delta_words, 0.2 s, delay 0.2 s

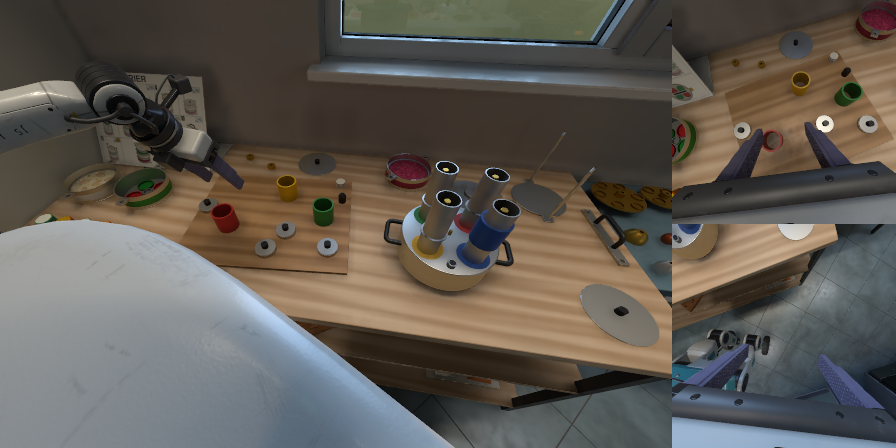R 400 250 -123, 0 100 0, 81 0 -59, 128. L -264 371 465, 14 89 42, 95 0 -31, 76. Base. Head 36 49. Camera 555, 0 75 66, 100 0 0

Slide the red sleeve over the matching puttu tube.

R right 0 L left 41 down 71 away 9 ccw 1 B500500500 E500500
